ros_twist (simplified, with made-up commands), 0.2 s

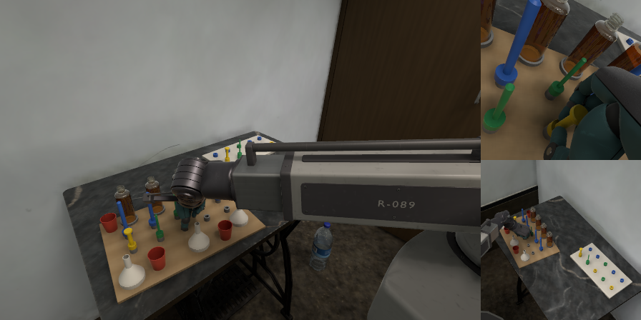R 521 401 31, -2 11 -99, 96 -28 -5, 0, tips 18 36 103, 19 57 103, 7 34 83, -9 30 75, -17 31 67. Base. Camera 14 493 499, 78 -40 -48, -45 -89 1

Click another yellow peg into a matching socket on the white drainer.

twist: {linear: {x: 0.000, y: 0.000, z: 0.000}, angular: {x: 0.00, y: 0.00, z: 0.00}}
gripper: {position: 0.000}
thumb: {thumb_x: 0.000, thumb_y: 0.000, thumb_z: 0.000}
index: {index_x: 0.002, index_y: -0.002, index_z: -0.005}
middle: {middle_x: -0.001, middle_y: -0.007, middle_z: -0.013}
ring: {ring_x: 0.001, ring_y: -0.003, ring_z: -0.012}
little: {little_x: 0.005, little_y: 0.001, little_z: -0.019}
cmd_vel: {linear: {x: 0.000, y: 0.000}, angular: {z: 0.00}}
